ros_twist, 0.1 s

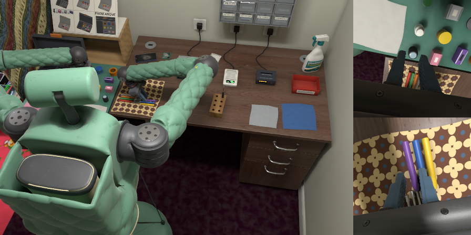R 674 -7 192, 0 -43 -90, -100 -1 0, 23. L 624 290 334, 0 0 -100, 100 0 0, 23. Base. Camera -483 -491 1673, 57 15 -81, 19 -98 -5

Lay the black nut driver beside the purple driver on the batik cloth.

right_twist: {linear: {x: -0.011, y: -0.001, z: 0.016}, angular: {x: 0.00, y: 0.00, z: 0.00}}
right_gripper: {position: 0.023}
left_twist: {linear: {x: 0.000, y: 0.000, z: 0.000}, angular: {x: 0.00, y: 0.00, z: 0.00}}
left_gripper: {position: 0.023}
cmd_vel: {linear: {x: 0.000, y: 0.000}, angular: {z: 0.00}}
